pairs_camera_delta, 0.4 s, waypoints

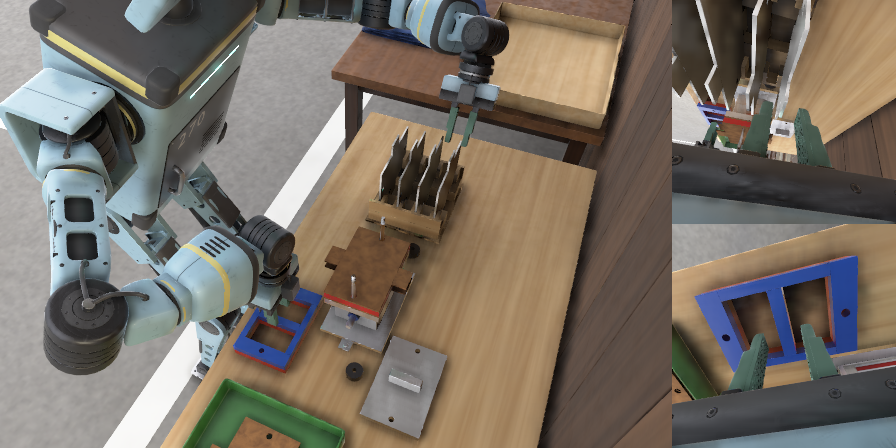R -110 164 1093, 1 65 76, 41 -70 59, 36. L 254 -179 1197, -20 92 33, 91 29 -28, 24. Base. Camera 1005, -2 -64 -77

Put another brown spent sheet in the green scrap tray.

R: position x=+37 y=-80 z=-48 rotation rx=+0.0 ry=+0.1 rz=-0.1 grip=+14 | L: position x=+0 y=+0 z=+0 | base forward=+0 left=+0 turn_left=+0.0
